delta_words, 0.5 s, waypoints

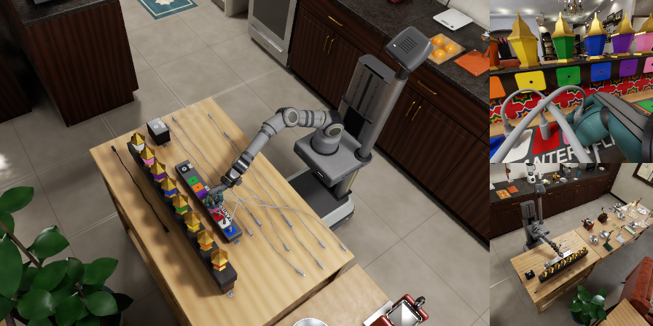R -54 1399 802, -1 64 -77, -100 -4 -2, 0, tips 22 42 84, 16 45 90, 5 39 51. Base. Camera 1444, 4 80 60, 100 -5 0

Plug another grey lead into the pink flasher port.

R left 2 down 3 away 4 cw 5 open 1t499519489i507473476m500499502 B500500500
